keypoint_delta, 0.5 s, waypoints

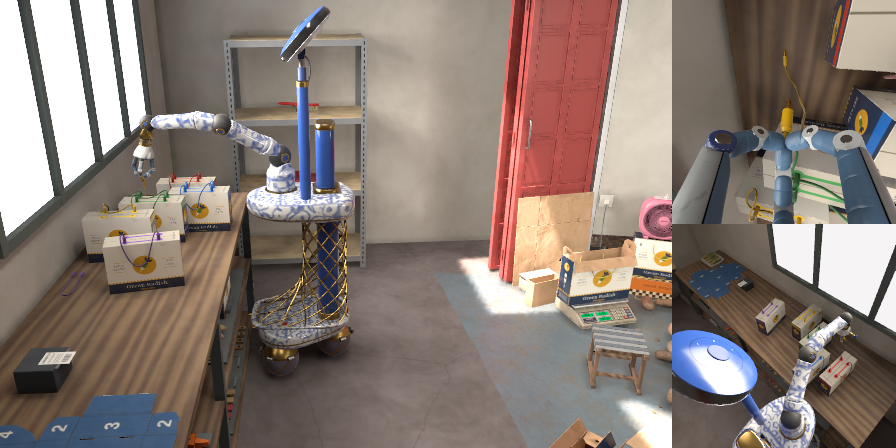R -906 791 2657, -22 97 -10, 90 16 -41, 0, tips 0 -8 134, 8 6 134, -6 3 133. Base. Camera 1039, 0 36 93, 100 1 0

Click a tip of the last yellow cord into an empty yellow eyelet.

R548318512412448480396452475t500504498i495496496m504498497 B500500500
